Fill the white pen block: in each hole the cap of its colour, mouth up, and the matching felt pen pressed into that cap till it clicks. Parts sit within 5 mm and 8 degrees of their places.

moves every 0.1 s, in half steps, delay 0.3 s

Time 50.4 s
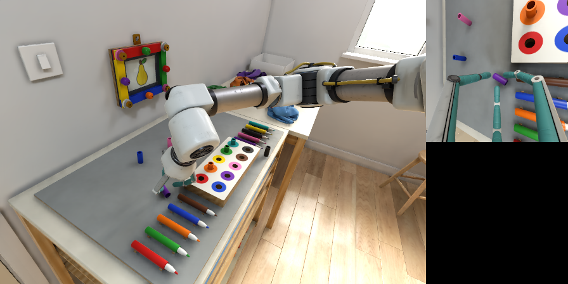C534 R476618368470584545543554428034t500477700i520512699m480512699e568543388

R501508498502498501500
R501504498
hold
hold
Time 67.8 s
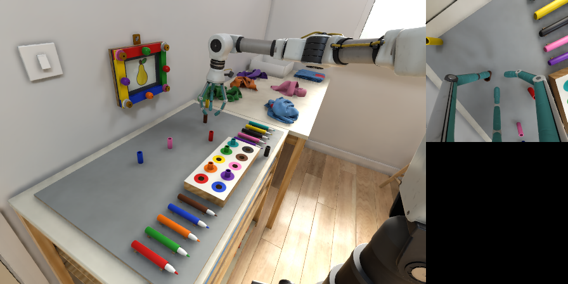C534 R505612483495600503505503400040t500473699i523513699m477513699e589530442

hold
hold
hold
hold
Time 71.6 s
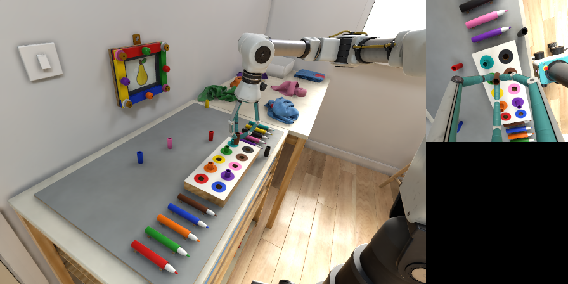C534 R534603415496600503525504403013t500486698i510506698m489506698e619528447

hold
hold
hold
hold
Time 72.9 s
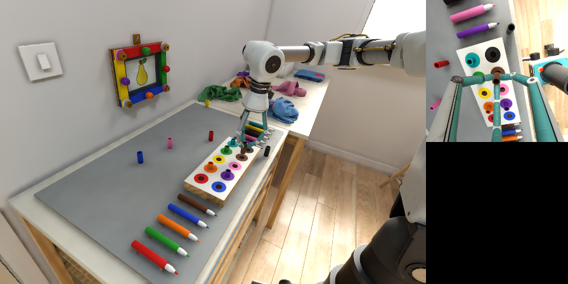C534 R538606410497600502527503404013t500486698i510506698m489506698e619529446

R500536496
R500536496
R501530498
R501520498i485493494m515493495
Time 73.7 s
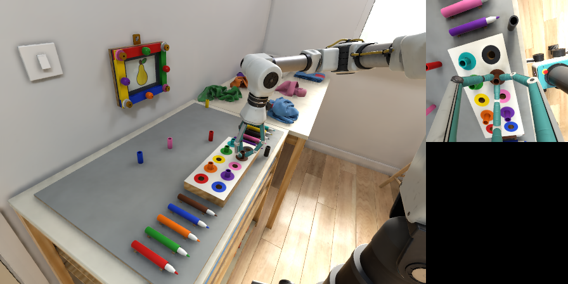C534 R537616409496600505527506404013t500486698i510506698m489507698e618533445

R499498497t500502499i496498499m504498499
R500496496t500499500i501500500m499500500
Rt500499500i501501500m499501500
R499494497t500498500i501501500m498501500
R504490498t500498500i502501500m498501500
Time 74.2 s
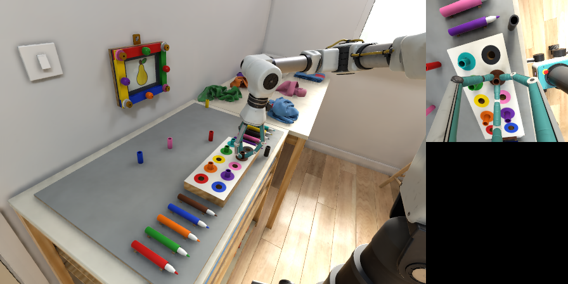C534 R537616409496600505527506404014t500485698i511507699m488507698e618533445

R514478500t500494500i506504500m495503500
R532464506498500499500t500492501i509505501m492504501
R555458521496500500500t500493501i508504501m493504501
R579462537494500498500t500496501
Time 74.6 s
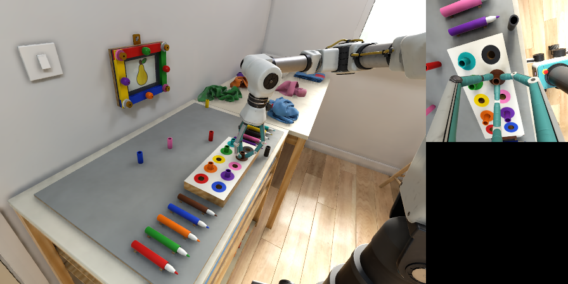C534 R537616409496600505527506404020t500483698i513508699m486508699e619533446

R596478555492500497500i502501500m498501500
R601496565493502496500t500499500i501501500
R595512566
R584520562496502495500
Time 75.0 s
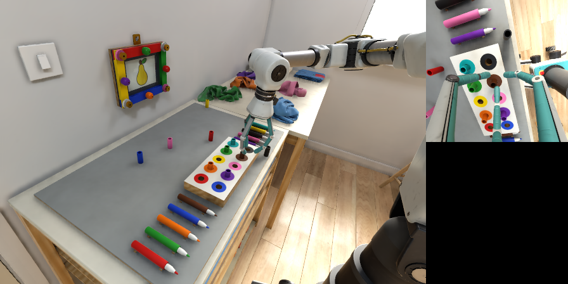C534 R546610413496600503527504404037t500475699i522512699m478513699e632526446

R563518546
R544516531500500496500
R524512515
R513510506501500498500
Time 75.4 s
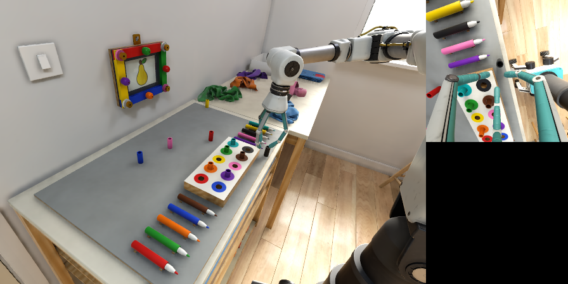C534 R561612424499600500526500404039t500474699i522513699m478513699e647519444

R504506500
hold
R499500497
hold
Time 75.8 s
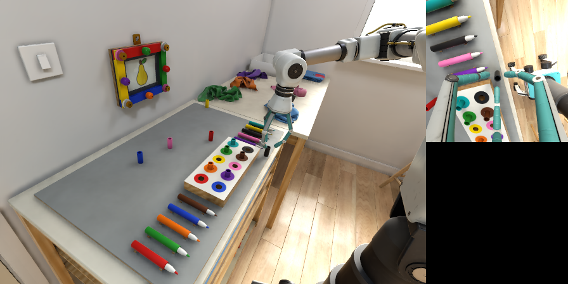C534 R565614427500600500526500404039t500474699i522513699m478513699e649517443

hold
hold
R499510494t500505500i495497500m504497500
R498522492t500511500i490494500m509495500
R498526492t500511500m510495500
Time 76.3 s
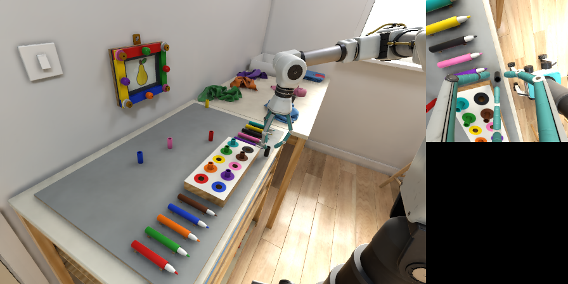C534 R565615427500600500526500403039t500474699i522513699m478513699e649518443

R499520494t500504499i495497498m506497498
R500512496t500501500i499499500m501500500
Rt500502499i497498499m502498499
Rt500508499i491495498m509495498
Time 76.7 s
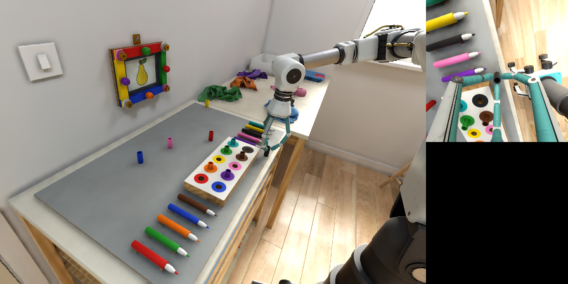C534 R565618426500600500526500404017t500485699i513508699m487508699e648519443

R499494497t500512496i484491494m515491494
R499470494t500513496i484490494m516491494
R493446493
R474428488
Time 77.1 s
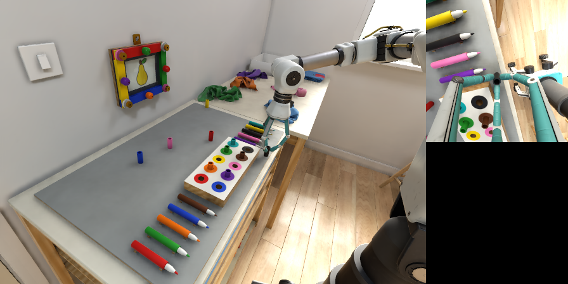C534 R565619426500600500526500404014t500486699i511507699m488507699e648519443

R448424485i484491493e466500512
R418440483
R398458484
R409476486
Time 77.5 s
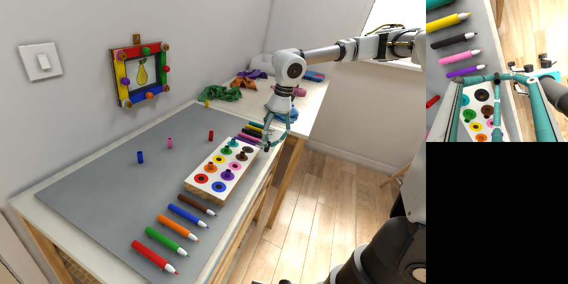C534 R562610425500600500526500404013t500487698i511506699m489507698e646519444

R430488490
R458498494
R482504495
hold
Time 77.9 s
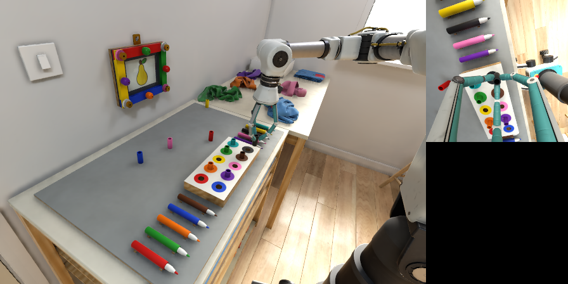C534 R547605423500600500526500404013t500487698i511507699m489507698e632524446

R499502497
hold
hold
R499510494
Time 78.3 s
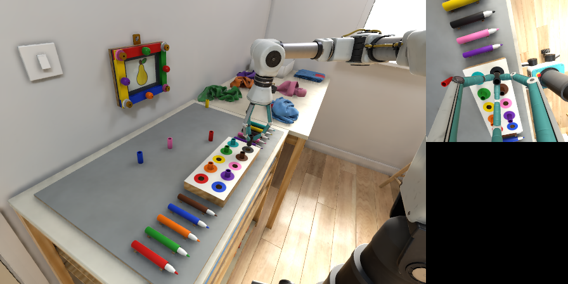C534 R545606423500600500526500404013t500487698i511507699m489507698e630525447

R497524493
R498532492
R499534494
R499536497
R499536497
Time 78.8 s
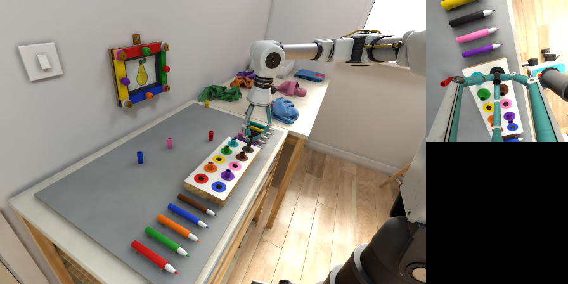C534 R545608423500600500526500404013t500487698i511507699m489507698e629526446

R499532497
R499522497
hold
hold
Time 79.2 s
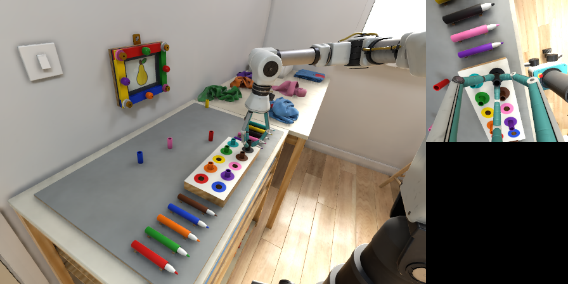C534 R544614422500600500526500403013t500487698i511506699m488507699e629528446

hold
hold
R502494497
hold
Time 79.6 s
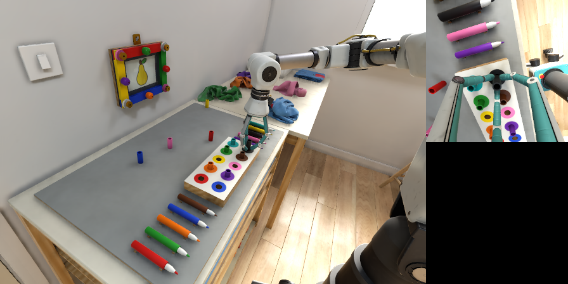C534 R544617422500600500526500404013t500487698i511506699m488507699e628529446

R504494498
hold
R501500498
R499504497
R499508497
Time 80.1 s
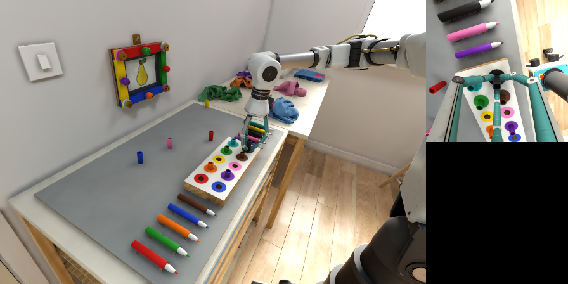C534 R545616422500600500526500404013t500487698i511506699m488507699e629528446

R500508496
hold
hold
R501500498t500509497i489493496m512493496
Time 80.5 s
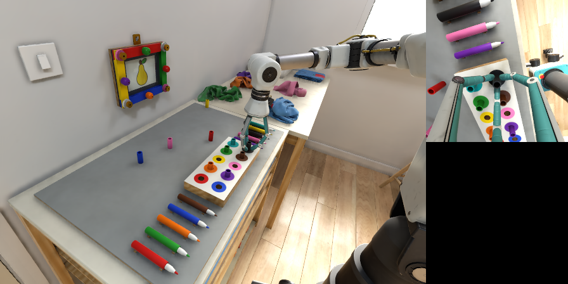C534 R545618422500600500526500404013t500487698i511506699m488507699e629529446

R501498498t500503499i496498499m504498499
R501496498t500499500i501500500m499500500
Rt500499500i501501500m499501500
R499494497t500498500i502501500m498501500
R500488500t500498500i502501500m498501500
R497474515502500501500t500494500i505503500m495503500
R492460535503500502500t500491500i509505500m492505500
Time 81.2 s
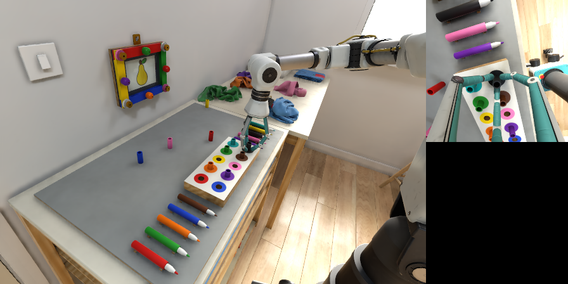C534 R545618422500600500526500404017t500485699i512507699m487508699e629529446

R480454571507500504500t500492501
R469454599508502505500
R459460621510502507500i502501501m498501501
R453468632512502508500t500499500
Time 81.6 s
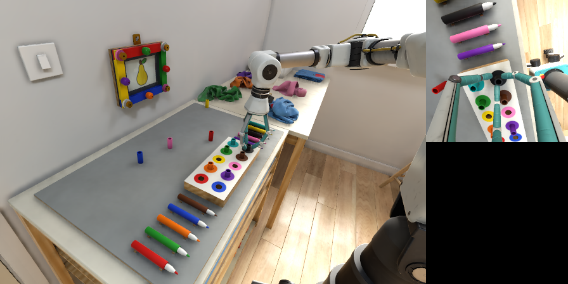C534 R544614426499600501526501404032t500477699i519511699m480512699e630527446

R449478634515502507500e478490505
R448484635515502507500
R446490634513502509500
R447494633513502509500
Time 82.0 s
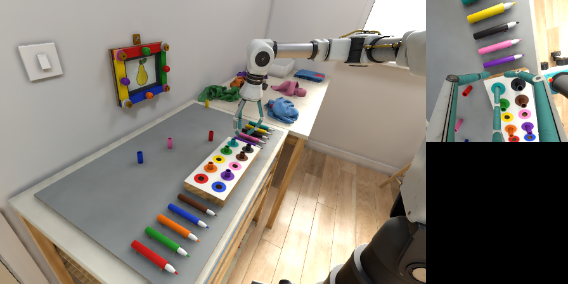C534 R537608445496600506525507403039t500474700i523513700m477514700e628525447

R446496634515502510500
R447500633515502510500
R446502634517504511500
R446502634517504511500
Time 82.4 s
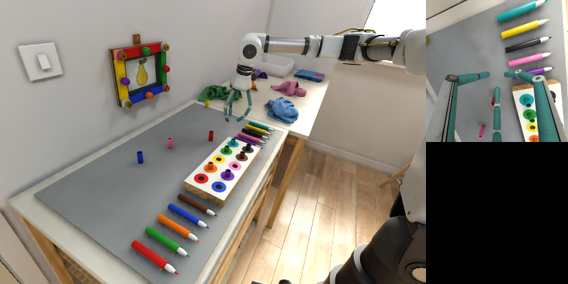C534 R528607467492599512524514404040t500474700i523513700m477514700e621525447

R445504633518504512500
R446506632520502513500
R448510631522502514500
R450510629524504515500
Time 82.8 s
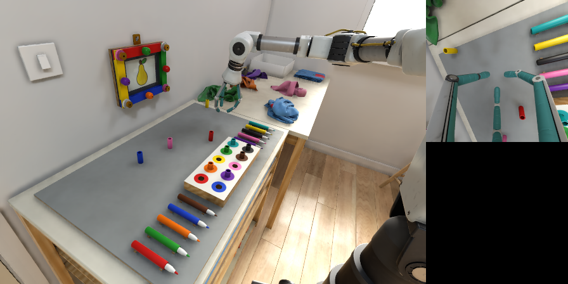C534 R519608490487597520521523405040t500474700i523513700m477514700e611527447

R451512623524504518500
R456512612526504519500
R468512586524504515500
R480508561518502512500
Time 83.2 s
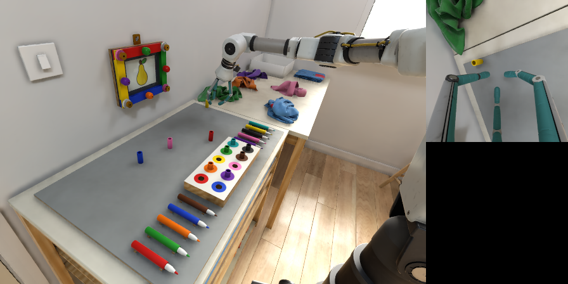C534 R510609512480593530518534407040t500474700i523513700m477514700e599529445

R488508533512502508500
R496506514
R499504502
hold
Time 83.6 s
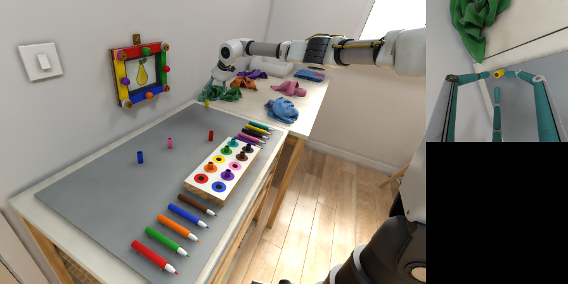C534 R504611527474588540513545411040t500474700i523513700m477514700e592531443

hold
hold
hold
hold
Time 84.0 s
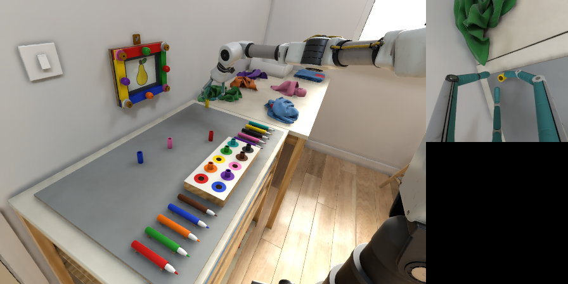C534 R503612529473587542512546412040t500474700i523513700m477514700e592532442

R503496495
R504494493
hold
hold
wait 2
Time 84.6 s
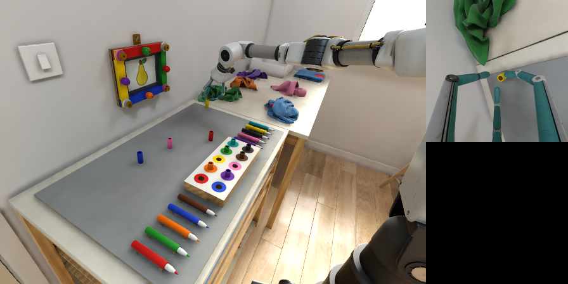C534 R503612528473587542512546412040t500474700i523513700m477514700e593532442

R500518496t500506500i494497500m505497500
R500538496t500511500i490494500m510494500
R499548494t500502499i497498499m503498499
R499538494t500506498i491495497m509495497
R502522497t500504500i497498500m503498500
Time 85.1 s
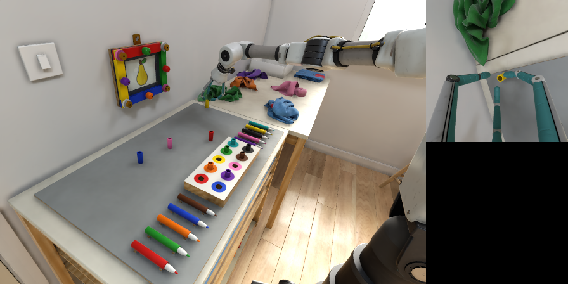C534 R503615528473587542512546412028t500480700i518510700m482511700e592533442

R502510497t500504500i495497499m504497499
R502502497t500506498i492496497m509495497
R501496491t500511496i485492494m516491493
R502482475498496499500t500511496i487494495
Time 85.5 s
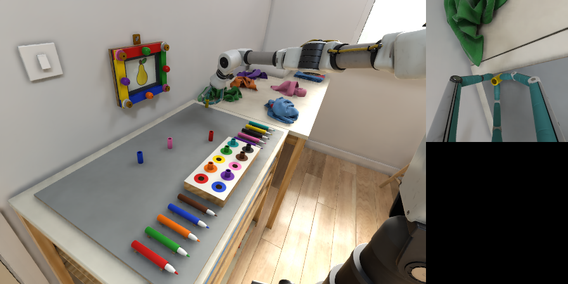C534 R503620528473587542512546412018t500484699i512507699m486508699e589535441

R503468454496494495500
R506456421491490492500m515491494
R510452389489486491500m515490494
R512454367488484490500i487495495
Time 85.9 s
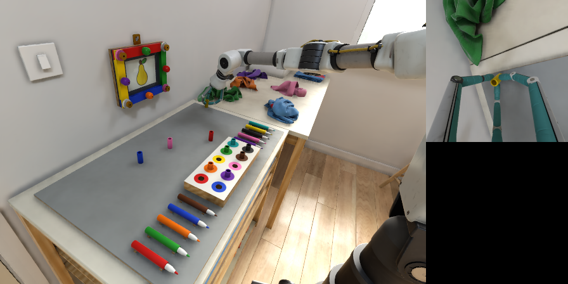C534 R503619526473587541513545412014t500486698i510505698m488508698e592535441

R517462356488484490500
R516466353489484491500
R516470351489486491500
R516474351491488492500
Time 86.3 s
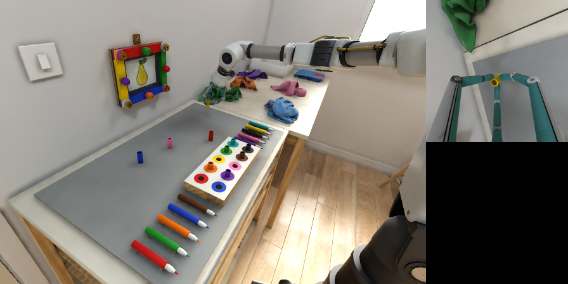C534 R505613507474590534522540411014t500486698i510505698m488508698e604531445

R514476349492488495500
R514478349492488495500i487496496e528488504
R516480351493490496500
R516480351493490496500
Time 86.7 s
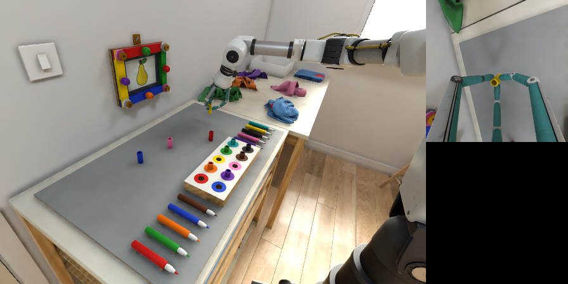C534 R507609484476593528530535411014t500486698i510505698m488508698e612529446

R516482351494492494500
R517484349494492494500
R515484348496492495500
R517486349495490497500
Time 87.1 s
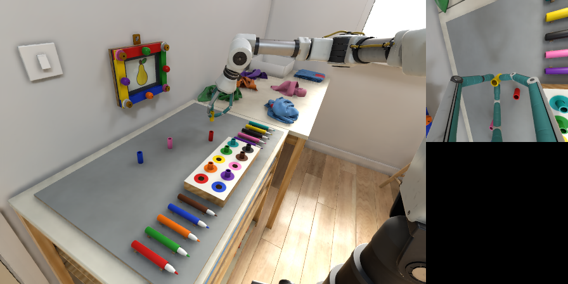C534 R510606460476594524536532412014t500486698i510506698m487508698e615528447

R516488351495490497500
R517490352495490497500e476510496
R517492352495490497500e467510495
R516494358496490495500
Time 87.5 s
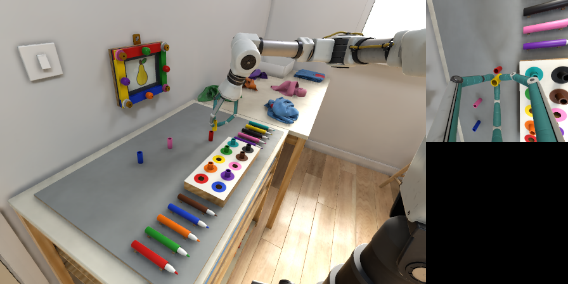C534 R512604436477595521541529413014t500486698i510506698m487508698e614529446

R517498371494490494500
R513500399496490495500
R511502428495492497500
R506508458
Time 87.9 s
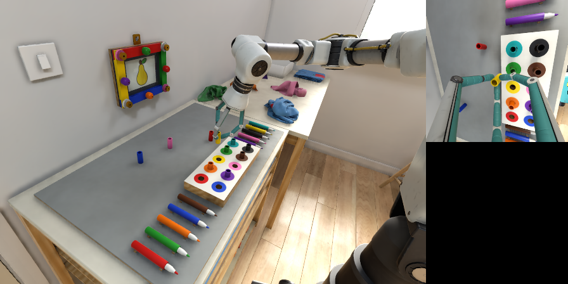C534 R515604413478596518546526415014t500486698i510506698m487508698e607531445

R504512479t500508497i487496495m516490493
R501516491
R500514496
hold
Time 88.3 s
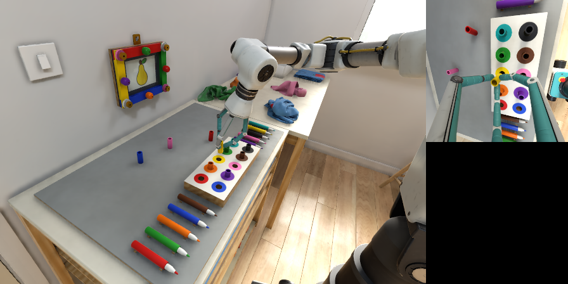C534 R516605404479597515549524416014t500486698i510506698m487508698e604533444

hold
hold
R501498498
hold
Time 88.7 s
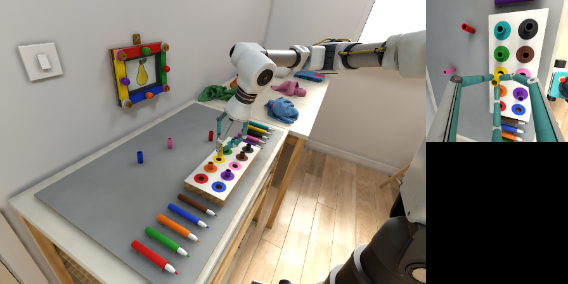C534 R516607404479597515549524416014t500486697i510506698m487508698e604534444

hold
Rt499507498m517490493
hold
R500498500
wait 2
R499498497
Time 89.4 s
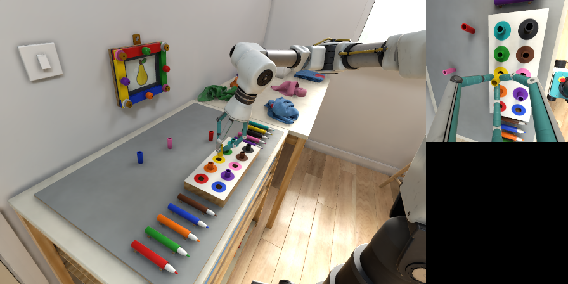C534 R516607404479597515549523416014t500486697i510506698m488508698e604534444

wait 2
R504508498505500510500
R508518495509500520500
R509526497507498522500
R506528494
